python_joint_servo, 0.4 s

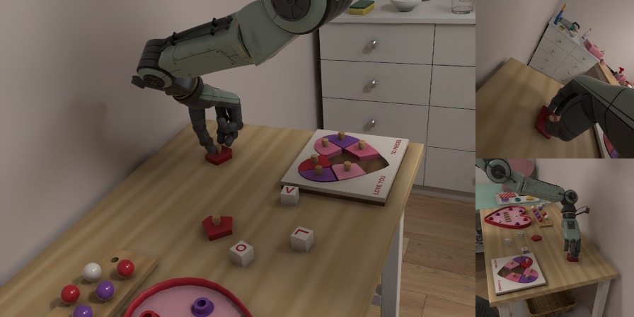R joints -5 39 33 -38 -80 105, 697 -71 39, 0 0 -100, -1 -100 0, 22, tips 19 35 149, 31 76 151, 8 78 150, -13 48 79. Torso joints 781. Base. Camera -21 588 561, 61 -61 -51, -75 -65 -13
arm.servo_j([-0.087, 0.688, 0.582, -0.657, -1.390, 1.828])
arm.gripper.move(0.022)
arm.move_thumb(0.019, 0.035, 0.149)
arm.move_index(0.031, 0.076, 0.151)
arm.move_middle(0.008, 0.078, 0.150)
arm.move_ring(-0.013, 0.048, 0.079)
torso.move(0.781)
base.move(0.000, 0.000, 0.000)

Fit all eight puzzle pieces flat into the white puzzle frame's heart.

arm.servo_j([-0.087, 0.709, 0.516, -0.662, -1.353, 1.856])
arm.gripper.move(0.008)
arm.move_thumb(0.019, 0.043, 0.149)
arm.move_index(0.031, 0.066, 0.150)
arm.move_middle(0.008, 0.070, 0.150)
